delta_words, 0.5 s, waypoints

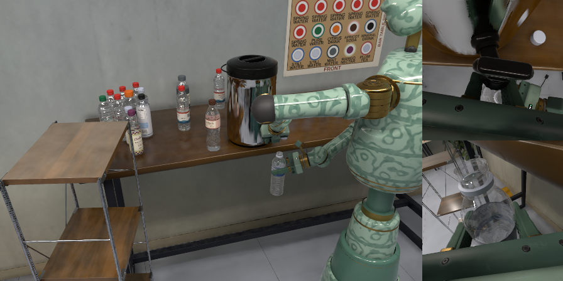R 257 865 1336, -94 32 9, 10 0 100, 56. L 241 738 1365, -3 79 61, 100 -2 8, 26. Base. Camera 1839, -1 47 88, 100 3 0

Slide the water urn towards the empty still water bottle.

R right 1 near 2 tipaway 0 close 2 L right 1 down 1 near 28 cw 3 tipleft 1 close 13 B500500500
